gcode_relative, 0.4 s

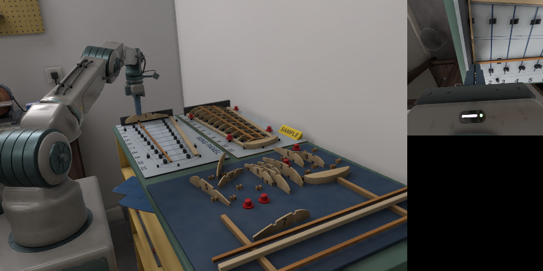R 385 628 55, -3 1 -100, 0 -100 -1, 2. Base. Camera 161 -663 387, 34 88 -34, 92 -39 -7

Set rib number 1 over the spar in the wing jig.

G91 G1 X-0.1 Y-0.4 Z-0.2 A0.0 B0.0 C0.0 S0.0
